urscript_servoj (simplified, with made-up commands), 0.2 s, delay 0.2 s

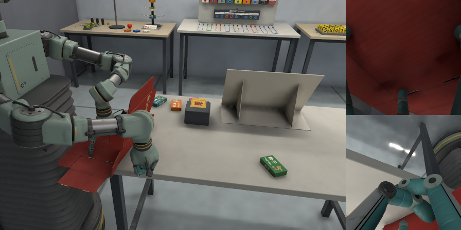R joints 84 30 -95 63 -108 88 11, 620 -205 822, 1 18 -98, -99 10 1, 90, tips 0 31 93, -14 -7 111, -97 56 127. L joints 75 11 -92 104 -140 107 50, 408 -23 794, 0 0 -100, 99 -15 1, 142, tips 0 82 146, 72 -42 146, -71 -42 146. Torso joints 316. Base. Camera 808 -880 1469, -12 86 -50, 99 15 1
right: servoj([1.4685, 0.5187, -1.6646, 1.0944, -1.8885, 1.5436, 0.1973])
right: rq_move(93)
right: set_thumb([0.000, 0.031, 0.093])
right: set_index([-0.014, -0.007, 0.111])
right: set_middle([-0.097, 0.056, 0.127])
left: servoj([1.3142, 0.1915, -1.6117, 1.8137, -2.4411, 1.8717, 0.8800])
left: rq_move(0)
left: set_thumb([0.000, 0.082, 0.146])
left: set_index([0.072, -0.042, 0.146])
left: set_middle([-0.071, -0.042, 0.146])
set_torso([0.316])
set_base([0.000, 0.000, 0.0000])

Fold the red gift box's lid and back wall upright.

right: servoj([1.4201, 0.5074, -1.5949, 1.0089, -1.8332, 1.4620, 0.1141])
right: rq_move(90)
right: set_thumb([0.000, 0.028, 0.102])
right: set_index([-0.018, -0.011, 0.099])
right: set_middle([-0.100, 0.058, 0.124])
left: servoj([1.2932, 0.1731, -1.6016, 1.7152, -2.4404, 1.8554, 0.8912])
left: set_thumb([0.000, 0.081, 0.147])
left: set_index([0.071, -0.040, 0.147])
left: set_middle([-0.071, -0.041, 0.146])
set_base([0.000, 0.000, -0.0002])
